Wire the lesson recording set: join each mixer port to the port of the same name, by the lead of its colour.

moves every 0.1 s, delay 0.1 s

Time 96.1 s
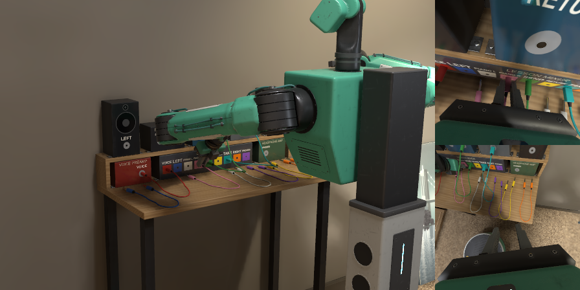C513 R607592793462588528558500581036e718566771 L483652808465578552583500556012e464591696

hold
L501498498500500500500
hold
hold
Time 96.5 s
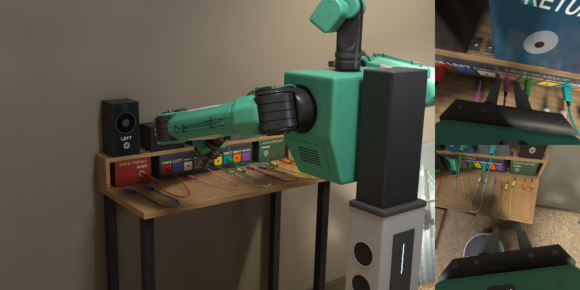C513 R607592792462588528558500581036e718566771 L483651808465577553583500556034e464591696

L500498497
L504488491
L510477484
L514468477
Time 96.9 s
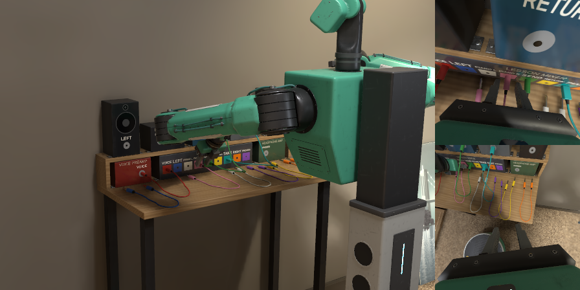C513 R607592793462588528558500581036e718566771 L484649806465577553583500556034e463590695

L516463474e489482491
L517460472e490480492
L517461472e491482492
L517461472e492481493
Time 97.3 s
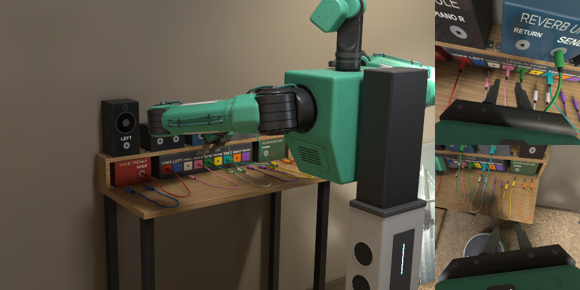C513 R607592792462588528558500581036e718566771 L491634796465577553583499556034e458583691

L515463474
L505477479500498501500
L492496487500497501500
L478516498500496500500
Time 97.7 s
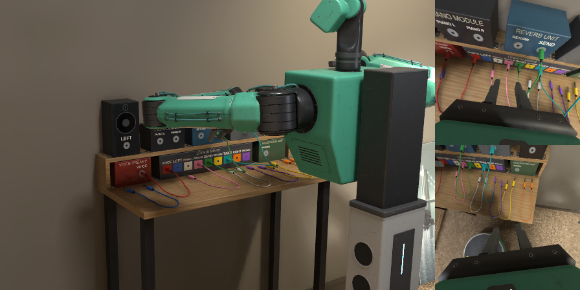C513 R607592792462588528558500581036e718566771 L497620785464577553582500557034e455576687

L471531507500495500500
L468536511500495500500e502516499
L470535511500495500500e502514499
L474530508501496501500
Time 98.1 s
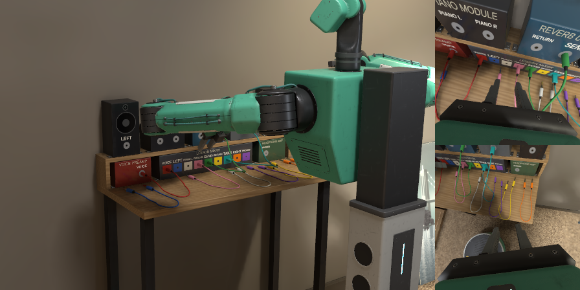C513 R606592793462588528558500581036e718566771 L485631788460577550578500562034e454582685

L480523506501497501500
L488513503
L496504500
hold
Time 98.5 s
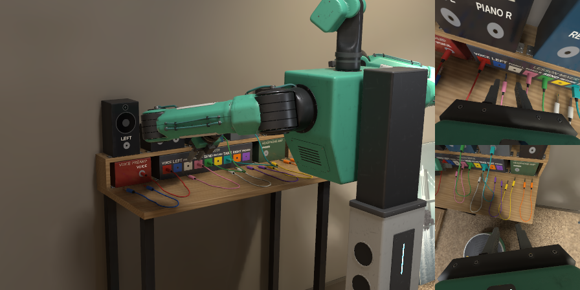C513 R607592792462588528558500581036e718566771 L476642791457577548575500566034e455587684

L501500498
hold
hold
hold
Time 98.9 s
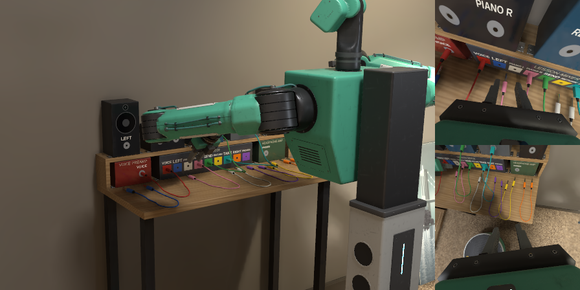C513 R607592792462588528558500581036e718566771 L477643791457577548575500566034e455587684

L499509499
L497521499500501500500
L497528499e503512500
L498529499500501500500e504512501
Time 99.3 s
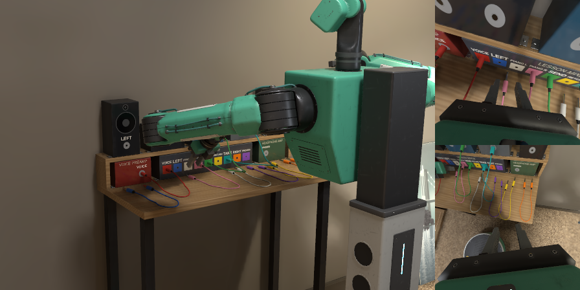C513 R607592792462588528558500581036e718566771 L476649791458577548576501565034e455589684

L499525499e504512500
L499519498501501500500e503510500
L500511498
L499503499
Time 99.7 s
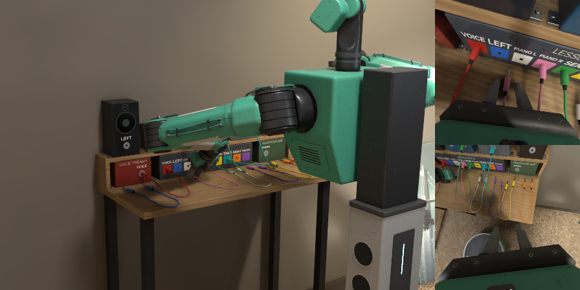C513 R607592792462588528558500581036e718566771 L476659791459577549577500564034e457594684

hold
L500500499
hold
hold
L500499498500500500466
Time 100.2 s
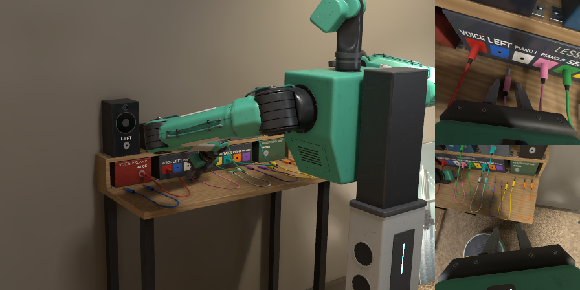C513 R607592792462588528558500581036e718566771 L476660791459576549577500564034e457595684

hold
hold
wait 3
L501498498
L506491491
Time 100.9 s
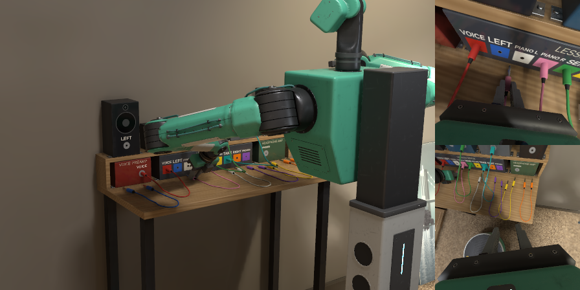C513 R607592792462588528558500581036e718566771 L476660791459576549577500564012e457595684

L512482483
L515471480
L512463482e492483494
L503457488499502500500e491477494
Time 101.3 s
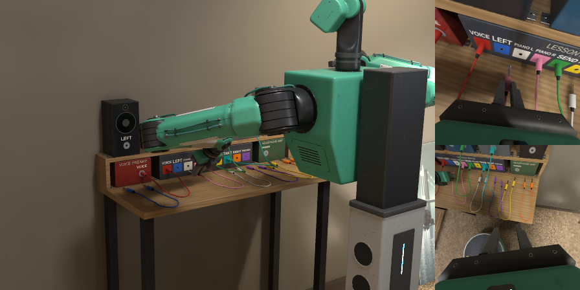C513 R607592792462588528558500581036e718566771 L480653785459576550577500564012e454593681

L492455493499503500500e490476491
L484456496500504499500e489476487
L481459498500505499500e490477487
L484465499500505500500e493482490
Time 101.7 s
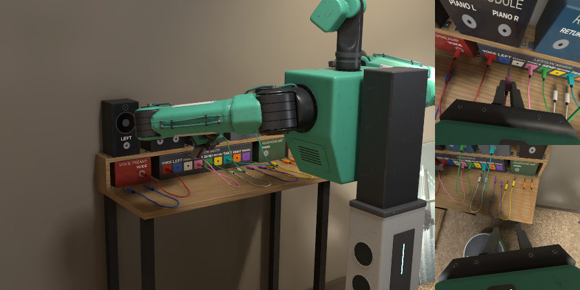C513 R607592793462588528558500581036e718566771 L478634782461577551579500561012e450582676

L488473499500504500500e495486492
L493485499
L496495500
hold
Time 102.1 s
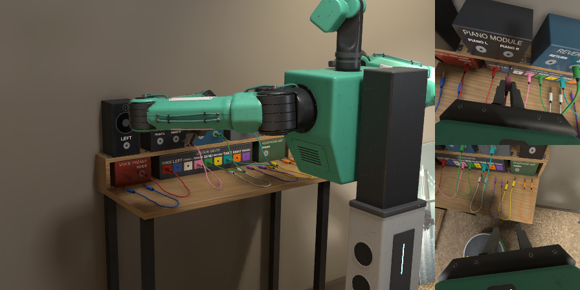C513 R607592792462588528558500581036e718566771 L472622782464577553583500556012e447576672

hold
L500499499
hold
hold
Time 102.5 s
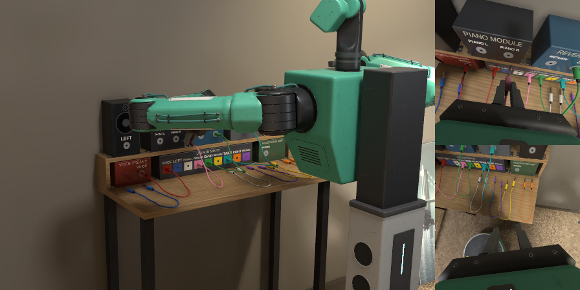C513 R607592792462588528558500581036e718566771 L472622782464577553583500556012e447576672

hold
hold
hold
L492499504
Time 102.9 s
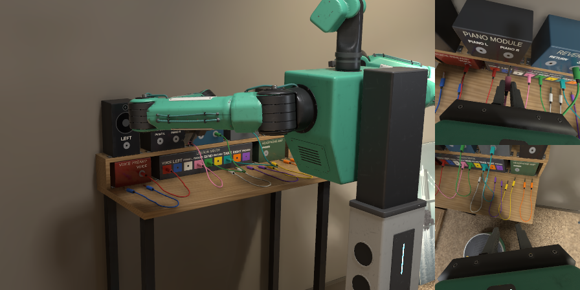C513 R607592792462588528558500581036e718566771 L472622782464577553583500556012e447576672

L484499509500501500500
L486500509
L491499507
L495499506
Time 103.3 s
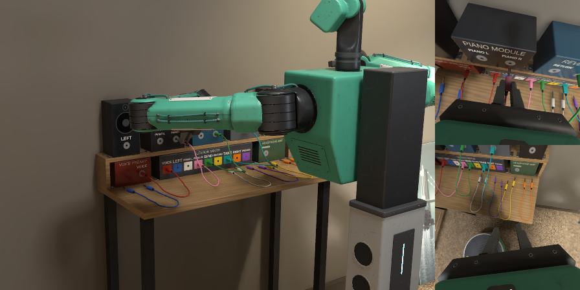C513 R606592792462588528558500581036e718566771 L467623786464577553583500556012e447576673

L496499504
L498499502
L499499500
hold
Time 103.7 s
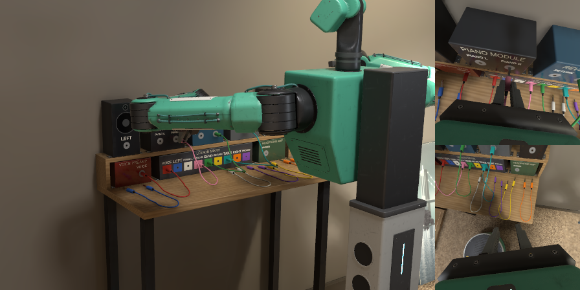C513 R607592792462588528558500581036e718566771 L465622788464577553583500556012e448576674

hold
hold
L498499501
L496499504
L496499505
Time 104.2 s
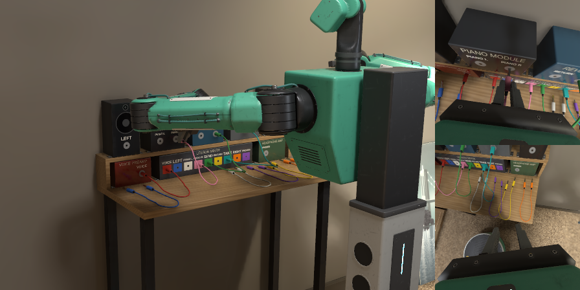C513 R607592792462588528558500581036e718566771 L465622789464577553583500556012e448576674

L496499506
L495499507
L495499507
L494499507
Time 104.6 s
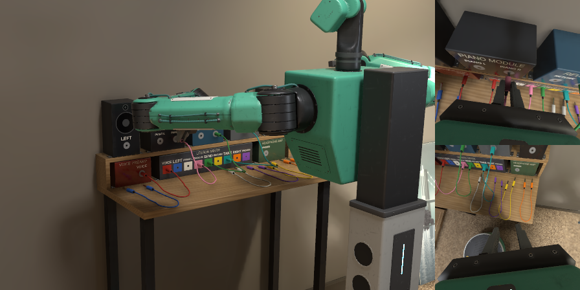C513 R607592792462588528558500581036e718566771 L464622791464577552583501556012e449576676

L492499509
L491499512e503497507
L491499512
L494499508
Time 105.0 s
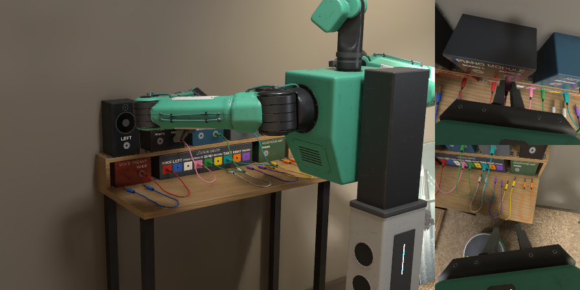C513 R607592792462588528558500581036e718566771 L462622793464578552583501556012e450576678

hold
hold
hold
L498499502
L500499498
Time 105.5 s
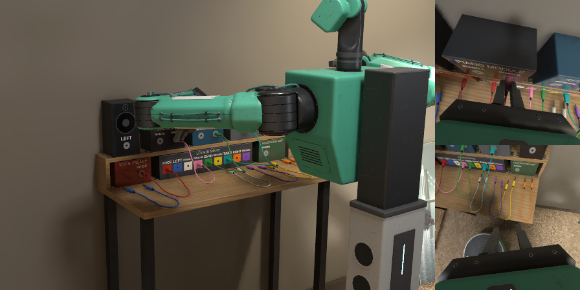C513 R607592792462588528558500581036e718566771 L462622793465578552583501556012e450575678

L501499498
hold
hold
hold
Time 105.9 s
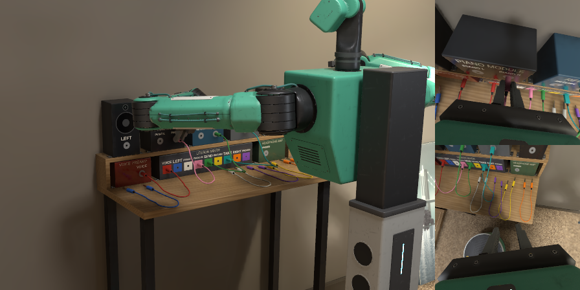C513 R606592793462588528558500581036e718566771 L462623793464577553583500556012e449575677

L501498498501500500522
hold
hold
hold
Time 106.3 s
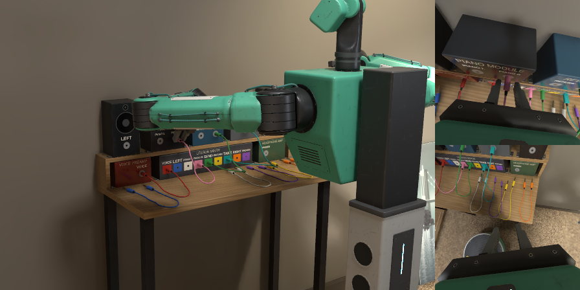C513 R607592793462588528558500581036e718566771 L462622793464577553583500556034e449576677

L501498497
L505488490
L508478481
L499485469500499500500
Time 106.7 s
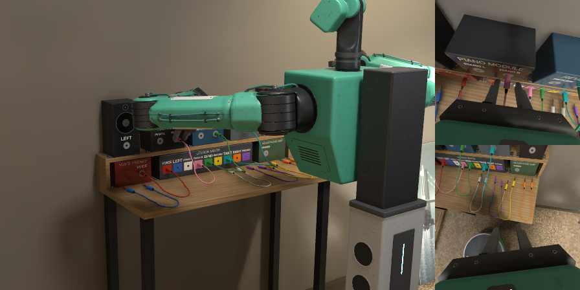C513 R607592793462588528558500581036e718566771 L463620791464577553583500556034e449575676

L486501461500498500500e487499466
L475516461500498500500e488505463
L470525465500497500500e490509463
L468530467500497500500
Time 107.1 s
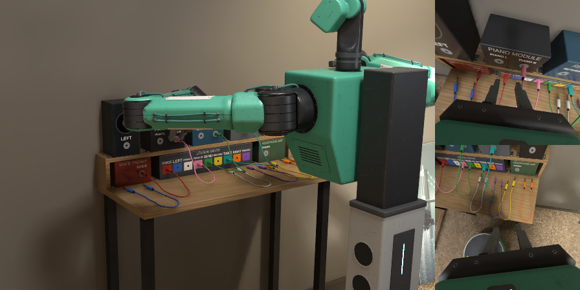C513 R607592792462588528558500581036e718566771 L459620777463576553582500558034e443574662

L468529467500497500500
L468530465500497500500
L469528466500497500500
L474524471500498500500e499505474
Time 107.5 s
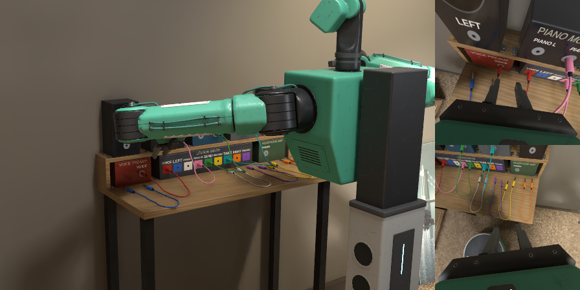C513 R607592792462588528558500581036e718566771 L444633762460577551579500561034e441579646

L479519477500498500500e499501479
L488512487
L497504496
hold
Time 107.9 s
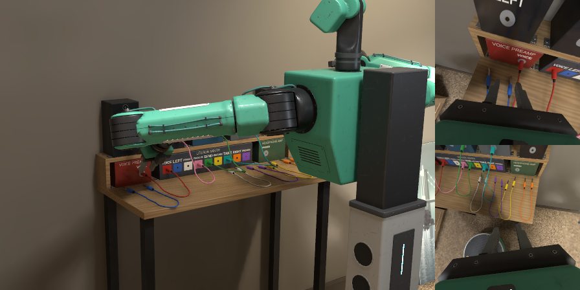C513 R606592792462588528558500581036e718566771 L435642752459577550577500563034e440581636

L501500500
hold
L500499499
hold
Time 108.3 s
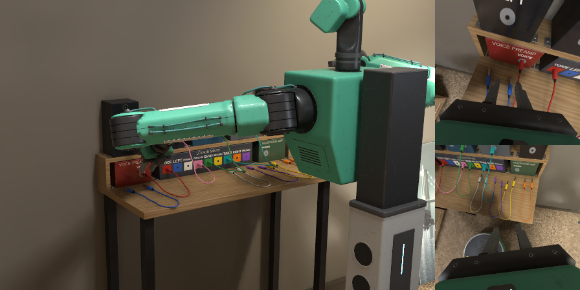C513 R606592792462588528558500581036e718566771 L435642752459577549577500564034e440581636

hold
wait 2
L507501485500499500494
L513505473
L510522479
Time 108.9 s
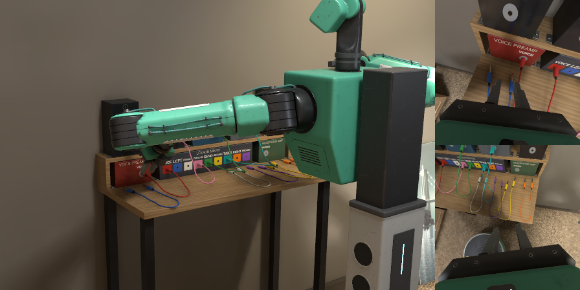C513 R606592793462588528558500581036e718566771 L437643748459577549577500564028e440581634

L504537494
L500531513e502513519
L499516525e502508528
L500510523e502506526
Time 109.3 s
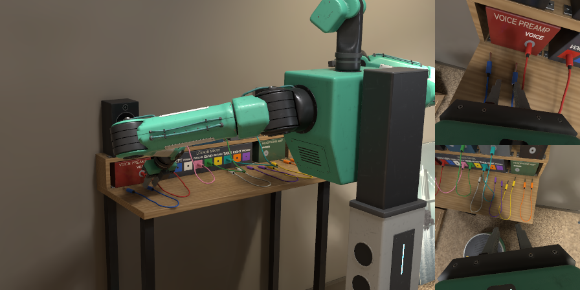C513 R606592792462588528558500581036e718566771 L439655749459577549577500564028e441586634

L500512514e503510518
L500508506e502507510
L500504501
hold
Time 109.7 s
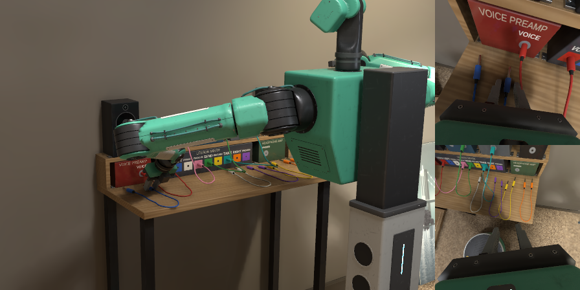C513 R606592792462588528558500581036e718566771 L438659755459577549577500564028e442589641

hold
L501500499
hold
hold
L500500499500499500472
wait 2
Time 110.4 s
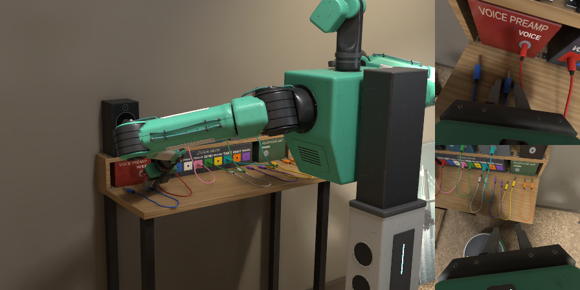C513 R606592792462588528558500581036e718566771 L438660755458577549576500565027e442589642

hold
hold
hold
L504495494
L512486485
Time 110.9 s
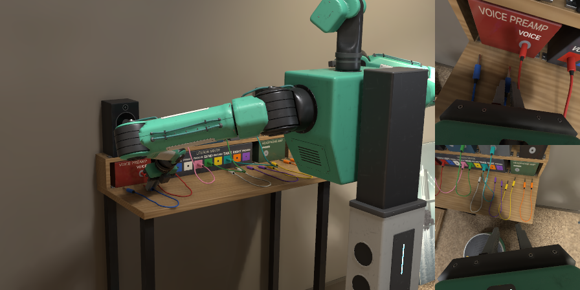C513 R607592792462588528558500581036e718566771 L439660755458577549576500565012e442589642

L518473481
L520461482500501500500
L526459492e497484497
L535467506500502500500e499489516
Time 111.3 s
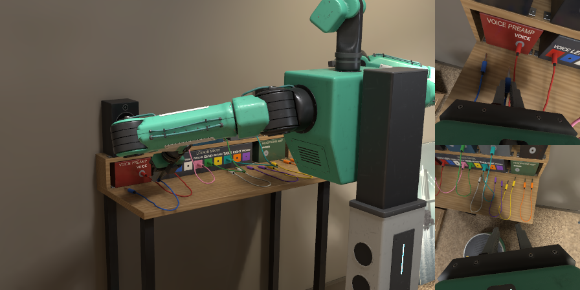C513 R606592792462588528558500581036e718566771 L446647748459577549577500564012e441585635

L542471514500503500500e500494525
L543470513500503500500e501495527
L538464505499503500500e500489521
L530457495500503500500e499483510
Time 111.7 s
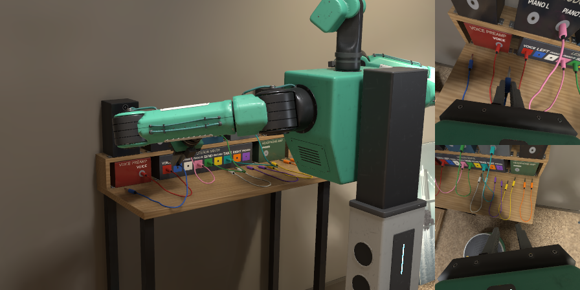C513 R606592793462588528558500581036e718566771 L464633753461577550579500561012e441581643

L526456489500502500500
L527457488500502500500
L534467494499502500500
L543483502499502499500
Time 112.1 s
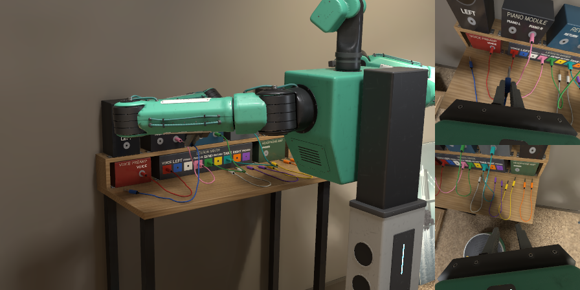C513 R606592792462588528558500581036e718566771 L477615749462577552581500558012e440574647

L541502512e508502540
L529520520500501500500e510508538
L512532525
L493538526
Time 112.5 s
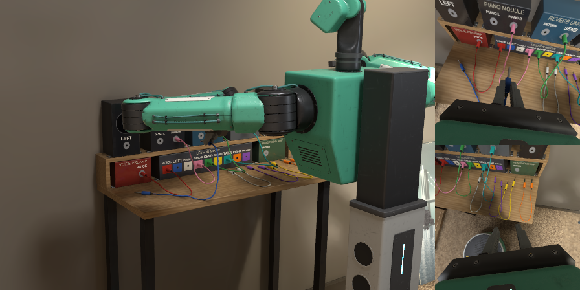C513 R607592793462588528558500581036e718566771 L492619756464578551582501557012e444575663

L483541525
L480541525e505518506
L480541526
L480540527
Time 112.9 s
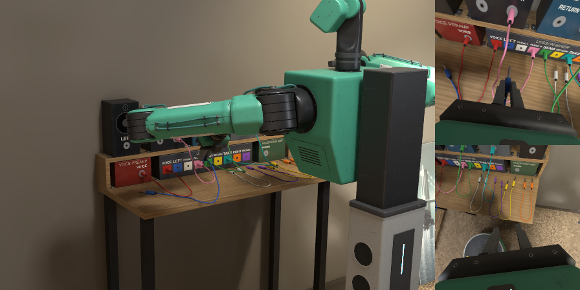C513 R606592792462588528558500581036e718566771 L485637768464578551582501557012e446583668

L482537523
L485529519
L489519512e504506506
L494508505
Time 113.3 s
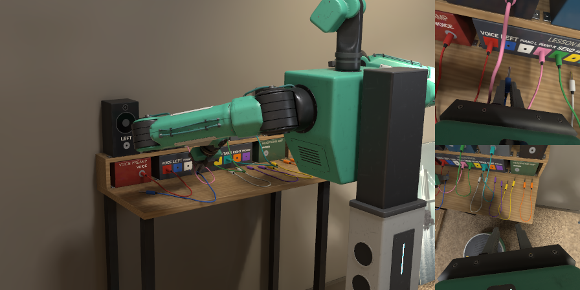C513 R607592793462588528558500581036e718566771 L478652778464578552582501557012e450591672

L498500501
hold
hold
L499499499
hold
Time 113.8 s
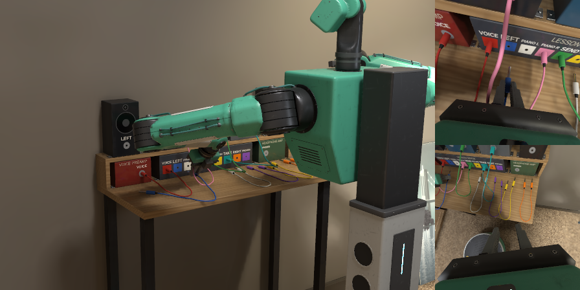C513 R607592792462588528558500581036e718566771 L477653779464577552582501557012e450591673

hold
hold
L491497506
L482495514500500499500
L480495516
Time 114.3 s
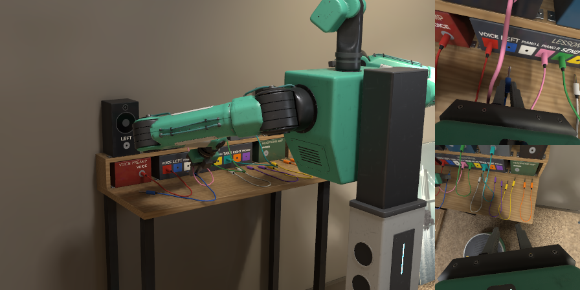C513 R607592792462588528558500581036e718566771 L476652780464577552582501557012e450591673

L482497515
L487497511501500500500
L493498507
L496499505
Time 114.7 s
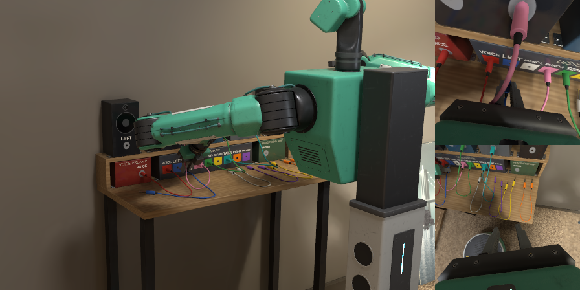C513 R607592793462588528558500581036e718566771 L468651787464578552582500557012e451590675

L496499505e502497506
hold
hold
hold
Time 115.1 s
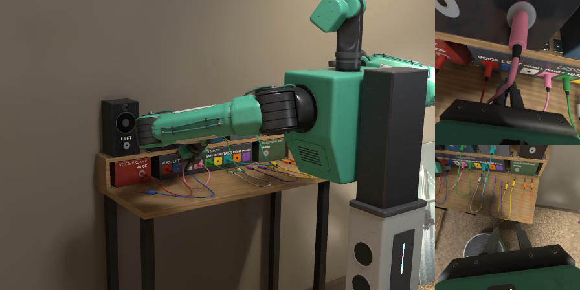C513 R607592792462588528558500581036e718566771 L467651789464577552582500557012e451589676

L498499502
L496499505
L495499505
L495498505
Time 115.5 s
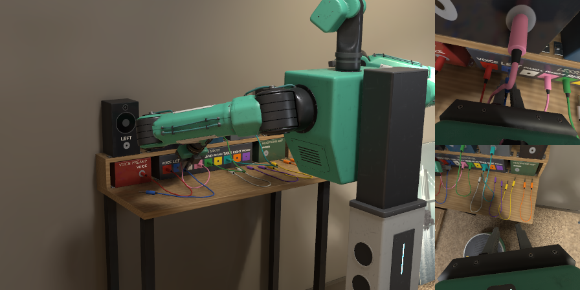C513 R607592792462588528558500581036e718566771 L466651790464577552582500557012e452590677

L495498506
L494498507
L494498507
L493498509
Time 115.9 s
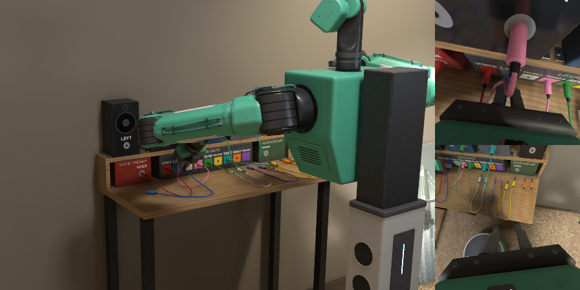C513 R607592792462588528558500581036e718566771 L465651792464577552582500557012e453590678

L491498511
L491498511
L493498508
hold
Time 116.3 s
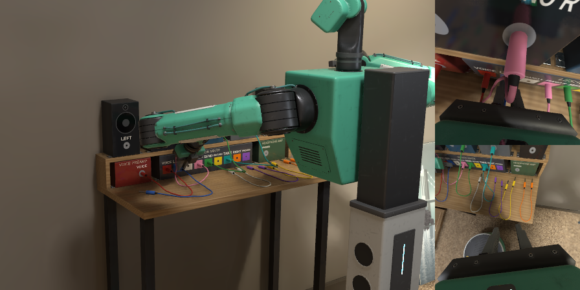C513 R607592792462588528558500581036e718566771 L463652794464577553582500557012e453590680

hold
L498498501
L501498497
hold
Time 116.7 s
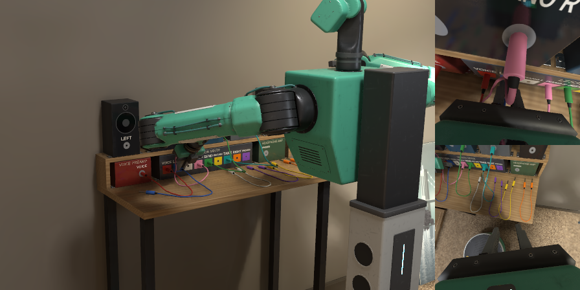C513 R607592793462588528558500581036e718566771 L463652794464577553582500557012e453590680

L502498497
hold
hold
L500498498500500500500
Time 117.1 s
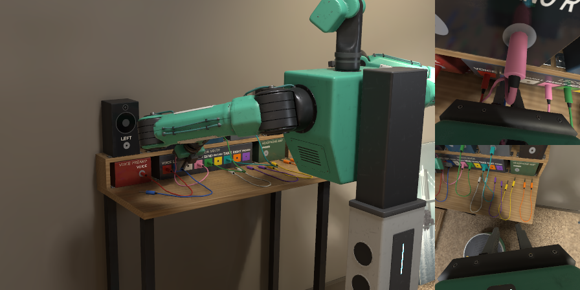C513 R607592793462588528558500581036e718566771 L463652794464576553582500557012e453590679

hold
hold
hold
L501498498499500500522
hold
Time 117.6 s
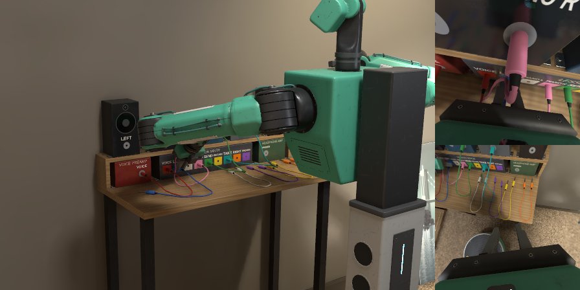C513 R607592793462588528558500581036e718566771 L463652794464576554583499556012e453591679

hold
L499499499
L500498499
L505489492498500498500
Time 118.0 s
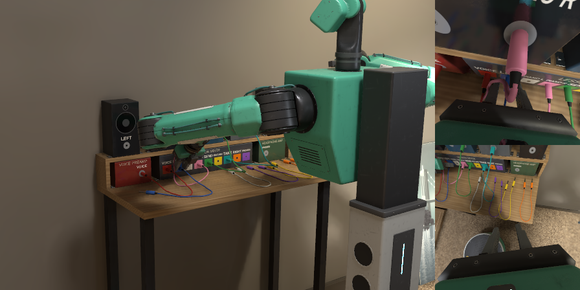C513 R607592792462588528558500581036e718566771 L463652794463576554583500556034e453591679

L511476483
L515464476
L519456472499500500500e490478488
L520458470
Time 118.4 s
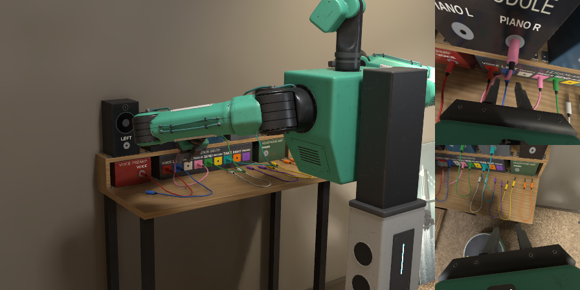C513 R607592792462588528558500581036e718566771 L468641787465577553583499556034e450587675

L519459470
L518459470
L517459469499499500500e493480488
L503475467499493500500e493486485
